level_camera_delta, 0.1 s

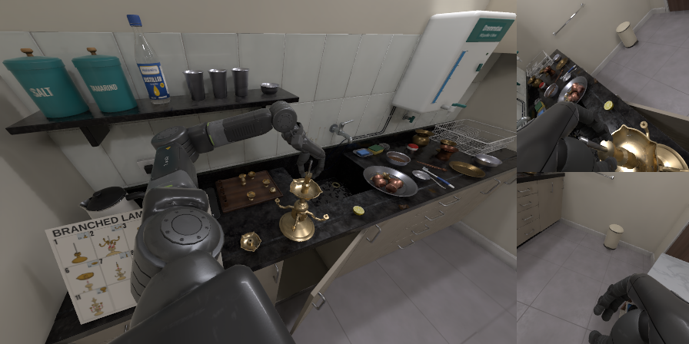R 487 445 -643, -9 94 32, 96 0 29, 19, tips 15 30 124, 23 64 125, 7 64 125, -10 40 66, -22 39 59. L 170 366 460, -1 100 -1, -100 -1 -8, 16, tips 16 -32 124, 24 -63 125, 6 -62 125, -9 -40 61, -20 -39 55. Base. Head 57 38. Camera 666, 0 62 79, 100 0 0

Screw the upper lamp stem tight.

R500500500t500500500i500499500m500500499r500500500l500499499 L501500500500548499485t500482494i499509497m500508496r500500497l500500498 B500500500
